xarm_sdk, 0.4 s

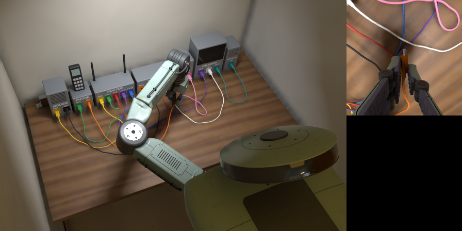R 750 -57 906, 2 -3 -100, -73 -69 1, 10. Base. Camera -150 410 2123, 54 -28 -79, -39 -92 6
arm.set_servo_cartesian([750.4, -57.3, 905.7, 179.5, -1.8, -46.5])
arm.set_gripper_position(72)
base.move(0.0, 0.0, 0.0)

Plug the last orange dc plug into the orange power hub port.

arm.set_servo_cartesian([816.4, -8.3, 904.8, 180.1, -2.2, -21.1])
arm.set_gripper_position(0)
base.move(0.3, 0.1, 0.0)
